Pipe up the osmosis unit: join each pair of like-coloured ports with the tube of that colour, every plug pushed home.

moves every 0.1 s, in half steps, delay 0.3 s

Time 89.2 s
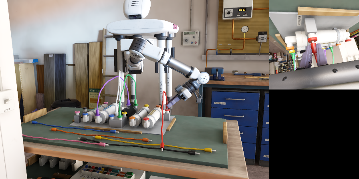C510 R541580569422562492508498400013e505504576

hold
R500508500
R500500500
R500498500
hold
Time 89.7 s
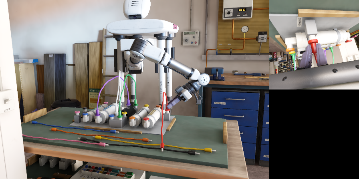C510 R541582569421561492508497400013e506505576

hold
R500498500500500500513
hold
hold
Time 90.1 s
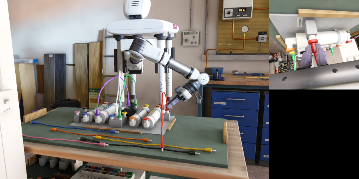C510 R541582569423563493508498400013e505505576

hold
hold
hold
R510496497500506497500
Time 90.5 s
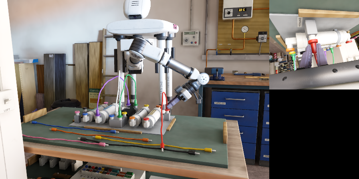C510 R541582569423563493508498400014e505505576

R526488491502514490500
R534484481500520484500
R531486471499526480500
R524490461497530479500
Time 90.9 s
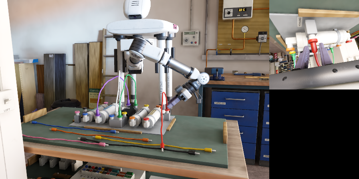C510 R541581569423564494506498400026e505504576

R519492455495532478500
R515494453493530480500
R514494451492530478500
R510494450490530479500
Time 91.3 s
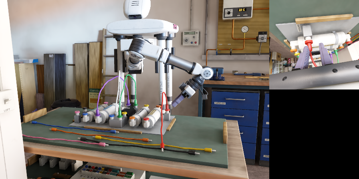C510 R548578563433574507487498401026e503505576

R510496447489530481500
R511496446489530481500
R511494446487530482500
R510494444487530482500
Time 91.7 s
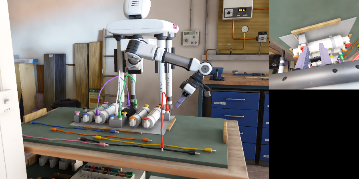C510 R551576553448584517464496407026e499506575

R512496443484530482500
R513496441484530482500
R512496443483530483500
R507498444483530483500
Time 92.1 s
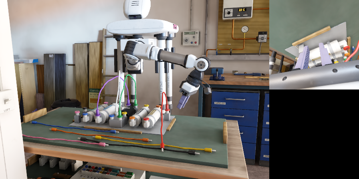C510 R553575541464591519444495418026e497507575

R504500446481528484500
R501502449481528484500
R498504454480528483500
R492504457480528483500
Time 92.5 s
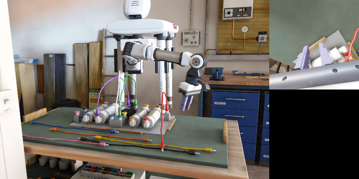C510 R555574528480597514426495433026e495509575

R488504461481530484500
R483506462483530486500
R480508464483530486500
R476510465481530484500
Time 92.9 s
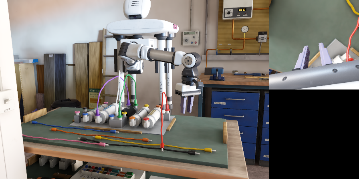C510 R555575518494600503413496451026e489509575

R470510465481530484500e455492512
R466508466484530485500e456492514
R463508469484530485500e455494515
R458510470483530483500
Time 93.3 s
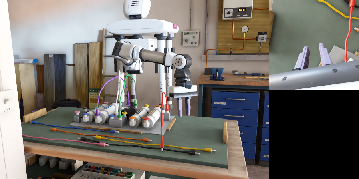C510 R551576510504599490404501472026e481508576

R456510470484530482500
R451510471486530483500
R450510472486530483500
R451510473483530483500
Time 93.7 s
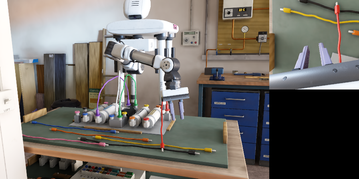C510 R543578503512596476401511494026e471507580

R454512474483530483500
R457512474483528486500
R461512476484528490500e472512511
R470512481485528492500e480518504
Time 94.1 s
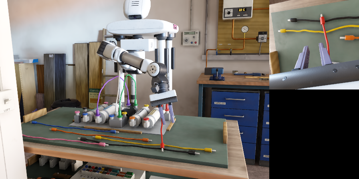C510 R532580497517591462404524514026e461507584

R480514483488524495500
R492510488490516498500
R498504494
hold
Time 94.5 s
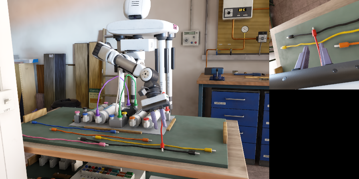C510 R524583492515584448411535530026e455508586

hold
R503528463508488501493
R508554433514476498500
R509560443513478497500
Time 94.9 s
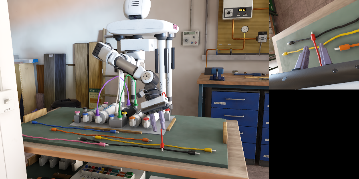C510 R522584490512581443414537535026e456508586

R505542472509486498500
R502522490
R502512496
hold
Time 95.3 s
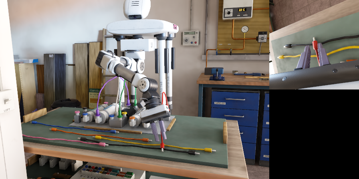C510 R524593480519585451411536527019e461521580

hold
R500500500
R500500500500500500481
hold
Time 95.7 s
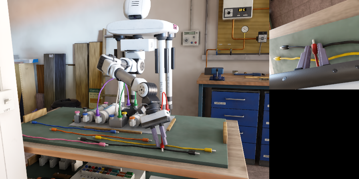C510 R524597479521586453410535525019e462524579

hold
hold
hold
hold
hold
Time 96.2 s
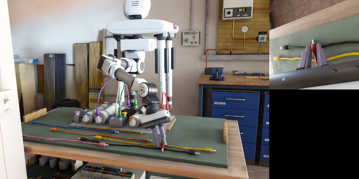C510 R524597479521586453410535525014e462524579

hold
R499480508508498501500
R499460517518494503500
R495452531528490505500
R492460543534490506500
R489466552536490506500
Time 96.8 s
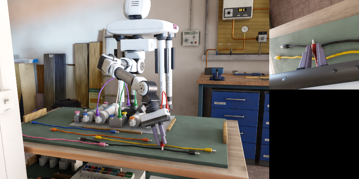C510 R524594480521588457410534526013e462524579

R488470557538492507500
R485474560538492507500
R484476561538494507500
R481476564538494504500
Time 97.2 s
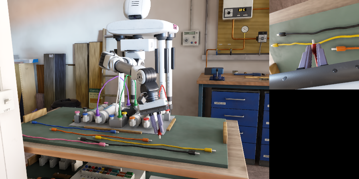C510 R522585490519596481407524526013e464520579

R479476568539494503500
R477474569538494502500
R479472571540494500500
R479474568540494500500
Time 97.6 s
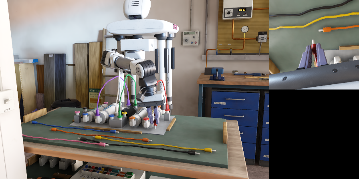C510 R518580503516598509405513527013e467518578

R482480565538494499500
R487488561538494499500
R487496556536496499500
R491508545531496500500e506512498
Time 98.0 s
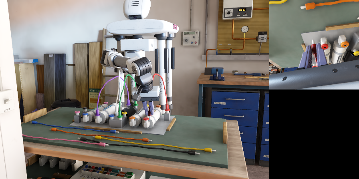C510 R514574518515592537403506525013e467517578

R493514535526498499500e509506495
R497510518514498501500e507502499
R498504507e505500496
hold
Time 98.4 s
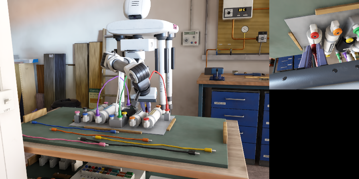C510 R512574529514580559403501523013e467520578

R500500500
R500502500
R497508500
R496514501502500499500
R497516500
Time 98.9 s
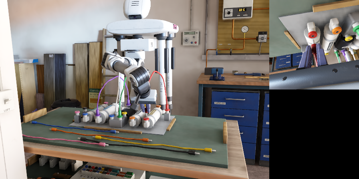C510 R511575531514578562402500522013e468520577

R500514500
R500512500
R500514500
hold
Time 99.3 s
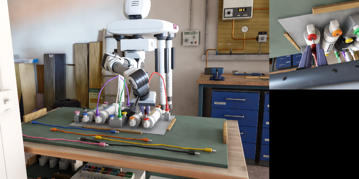C510 R511578531514577562402500522013e467522577

hold
hold
R500514500
R500522500
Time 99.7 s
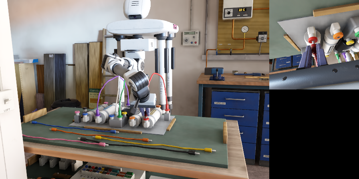C510 R511580531514577562402500522013e468523577

R501526502
R501526502
R501526502
hold
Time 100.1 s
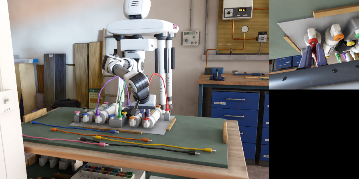C510 R511581531514577562402500522013e468524577

hold
R500508503
R500500503
R500498503
hold
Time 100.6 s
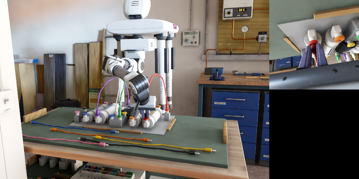C510 R511582531514577563402500522013e468525576

hold
R500500500
hold
hold
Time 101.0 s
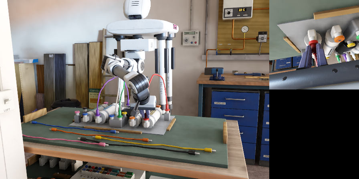C510 R511582531514577562402500522013e467524577

hold
R500500500500500500513
hold
hold
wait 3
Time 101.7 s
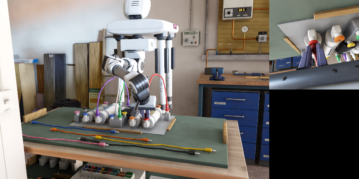C510 R511582531514577562402500522013e468524577

R498496494497504500500
R493486480490510503500
R487480469484518509500
R481484469478524511500
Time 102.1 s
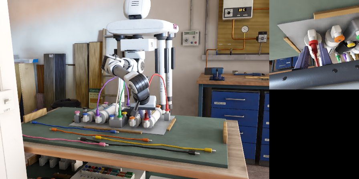C510 R511582531514577562402500522026e468524577

R476492475478528514500
R473498481479528515500
R473504484477528517500
R471506485477528517500
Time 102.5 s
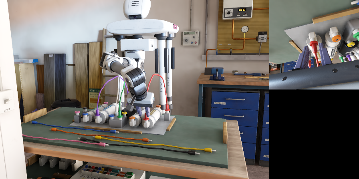C510 R508579525517584551406498534026e465520579

R470508486480526520500
R473510486480526520500
R473510486480526520500
R470510486481526521500
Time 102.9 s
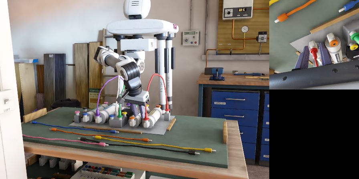C510 R502579521515593533416495553026e457513584

R470510486483528523500e491486511
R473510486483526523500e488494510
R473510486483526523500e488502508
R471508488484526524500e495498504
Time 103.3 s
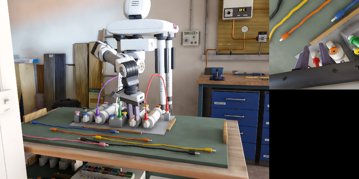C510 R496581518505598517429492570026e454506588

R472510489485526526500e503496500
R474508491485526526500e505502496
R475508492488526526500e511506491
R474506491488526526500e518498490
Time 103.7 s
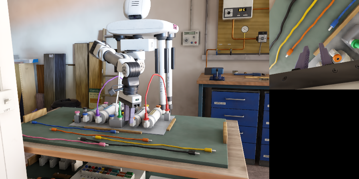C510 R490583515490599505446490584026e452506589

R474506491488526526500e517508486
R474504491489526528500e518514484
R474506491491524529500e526512481
R474504491491524529500e533504480
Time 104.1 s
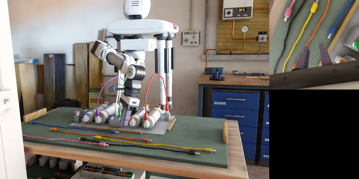C510 R484585513472596499465491593026e454506588

R475504492491524529500
R474502491492524531500
R474502491493524529500
R477504491495524531500
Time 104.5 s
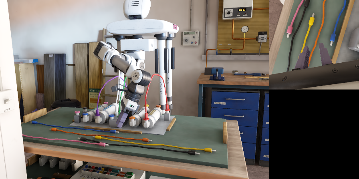C510 R479586512453588499486493599026e459508584

R477506491495524531500
R477508491498524528500
R477508491499522527500
R482510491501520523500
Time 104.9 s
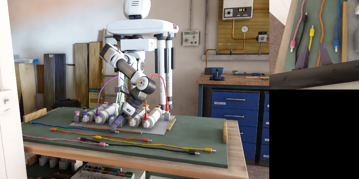C510 R473587510435576505505497600026e468511579

R488510492501514517500
hold
R497502500
hold
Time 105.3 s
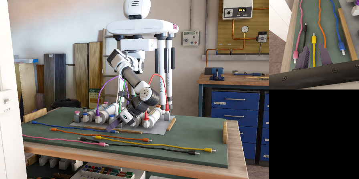C510 R468588508423562517522501597026e478520574

hold
hold
R470518508500494500500
R441536517500488500500
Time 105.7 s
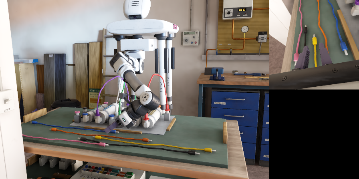C510 R468589507421559519525501597026e480522574

R443540517500488500500
R468534509500492500500
R487524503
R493514501
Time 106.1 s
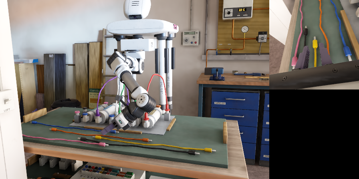C510 R461593509421559516520501598026e474521575

hold
hold
R500500500500500500474
hold
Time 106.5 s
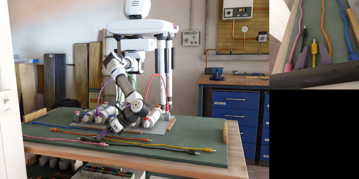C510 R457598510420558513517501599026e471523576

hold
hold
hold
hold
hold
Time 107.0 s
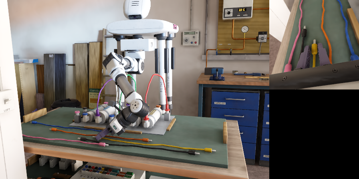C510 R456598510420558513517501599015e471523576

hold
R497482503501494492500
R491464508500490482500
R477456519501488473500e423450542
R467460526505486469500e409460554
R458466531506484466500
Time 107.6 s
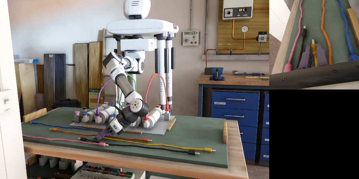C510 R456597510421560512515500599013e469521577

R456470532506484466500
R458470531506486464500e418484567
R461470525506486464500e422500566
R462474520504486465500e434502561
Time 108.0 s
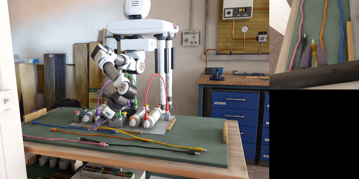C510 R450589515435576506504496600013e452510588

R466476516504484465500
R471478512506484466500
R475482508506482466500
R481486508508482467500
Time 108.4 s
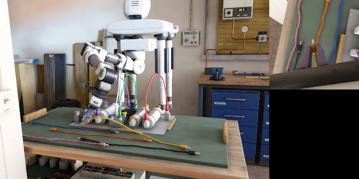C510 R441582521456590503492493599013e436508602

R485488510510482468500
R496490514511480470500
R507490518512480468500
R521490524512480468500
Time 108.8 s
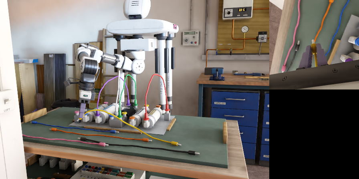C510 R436578523480598503477492597013e428510609

R536492533512482468500e492508509
R555492543514482470500
R573492548514482470500
R586492555512484471500
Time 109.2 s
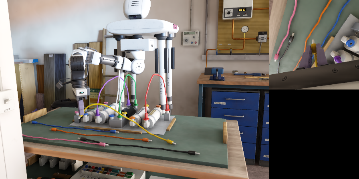C510 R437576527502599510461492592013e426514611

R595494559511488472500
R600496562512488474500
R602498561510488475500
R597500559512490477500
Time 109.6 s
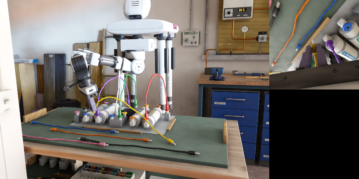C510 R451574537521596520447494585013e423516614

R591502557512490477500
R571506547512490480500
R550510534510492484500
R526508518508496491500
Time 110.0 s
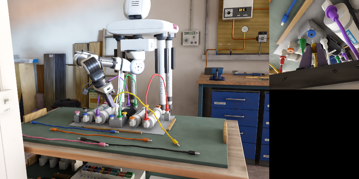C510 R472574550536589530439498580013e420520618

R510504505
hold
R500500500
hold
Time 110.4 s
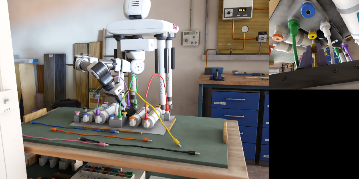C510 R484575557544581538435499576013e420525617

hold
hold
hold
hold
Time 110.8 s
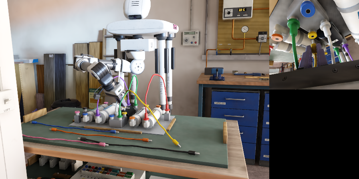C510 R484576558544581539435499576013e420525617

hold
hold
hold
R498508501
